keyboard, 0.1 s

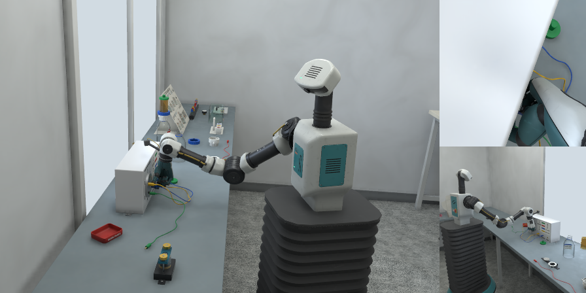R -248 823 1819, -30 76 -58, 15 64 76, 10, tips 17 29 106, 18 65 107, 6 43 68, -10 42 60, -22 40 55. Base. Camera 896, 2 32 95, 100 -5 0

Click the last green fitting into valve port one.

> d2 r1 w1 x1 index 0 -1 1 middle 0 0 1 ring 0 0 2 little 1 -1 1
